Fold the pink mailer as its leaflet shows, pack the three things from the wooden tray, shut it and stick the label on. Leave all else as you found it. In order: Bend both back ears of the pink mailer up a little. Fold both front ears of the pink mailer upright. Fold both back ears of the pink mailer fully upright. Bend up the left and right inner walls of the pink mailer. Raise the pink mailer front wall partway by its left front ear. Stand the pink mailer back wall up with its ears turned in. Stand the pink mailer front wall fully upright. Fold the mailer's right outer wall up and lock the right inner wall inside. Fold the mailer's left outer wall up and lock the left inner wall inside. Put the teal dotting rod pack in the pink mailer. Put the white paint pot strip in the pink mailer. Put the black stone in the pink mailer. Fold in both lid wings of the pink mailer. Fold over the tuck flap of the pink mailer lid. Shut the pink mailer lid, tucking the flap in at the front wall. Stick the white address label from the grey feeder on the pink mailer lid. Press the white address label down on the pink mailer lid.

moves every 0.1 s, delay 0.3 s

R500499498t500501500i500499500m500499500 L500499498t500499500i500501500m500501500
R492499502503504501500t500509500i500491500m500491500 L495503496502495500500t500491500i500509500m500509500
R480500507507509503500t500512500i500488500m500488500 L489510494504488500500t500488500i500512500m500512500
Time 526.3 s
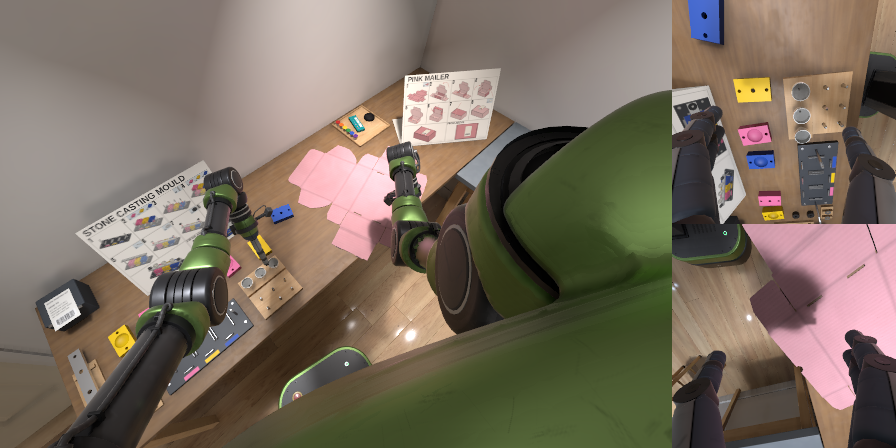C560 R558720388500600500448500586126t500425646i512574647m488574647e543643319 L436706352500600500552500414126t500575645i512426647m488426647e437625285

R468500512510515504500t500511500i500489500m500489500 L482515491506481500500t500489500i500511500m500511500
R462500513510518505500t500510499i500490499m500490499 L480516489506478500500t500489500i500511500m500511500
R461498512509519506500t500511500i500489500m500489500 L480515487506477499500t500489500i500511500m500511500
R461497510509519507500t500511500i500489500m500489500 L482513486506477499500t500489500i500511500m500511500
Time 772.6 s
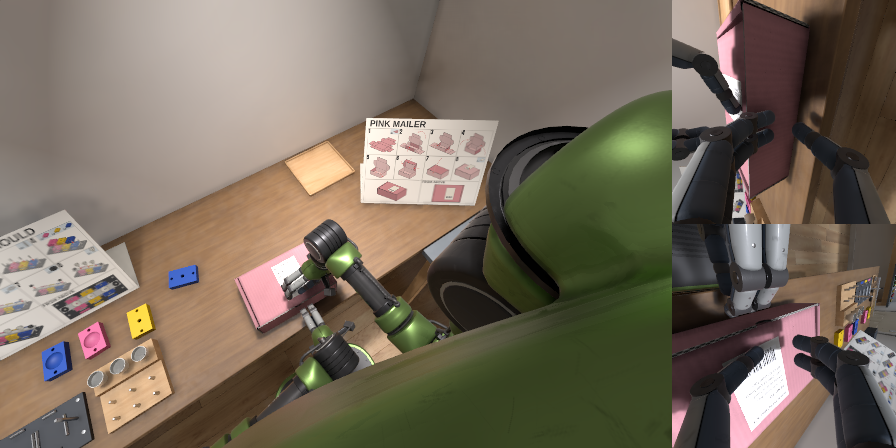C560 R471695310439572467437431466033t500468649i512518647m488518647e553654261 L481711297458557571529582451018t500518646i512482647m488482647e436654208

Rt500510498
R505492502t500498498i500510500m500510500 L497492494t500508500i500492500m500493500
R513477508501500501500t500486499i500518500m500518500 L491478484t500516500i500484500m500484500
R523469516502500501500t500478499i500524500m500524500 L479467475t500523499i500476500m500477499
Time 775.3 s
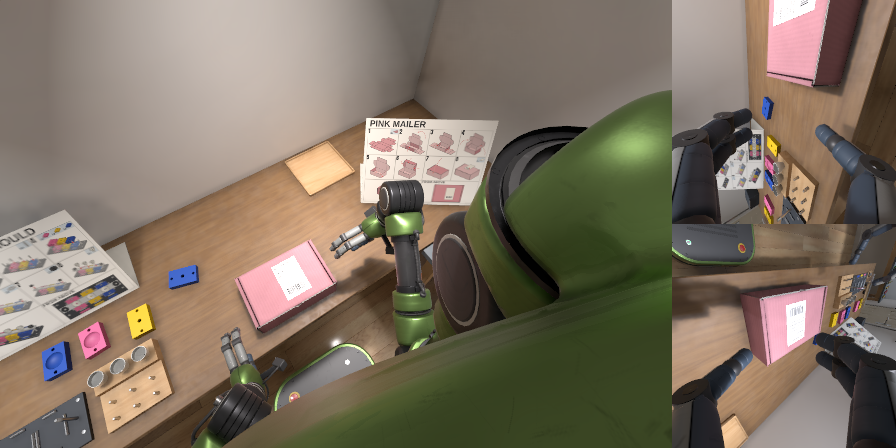C560 R507677333433571477442431456070t500456645i512543647m488543647e542654258 L443684273458557571529582451069t500544645i512457647m488458646e415637170

done
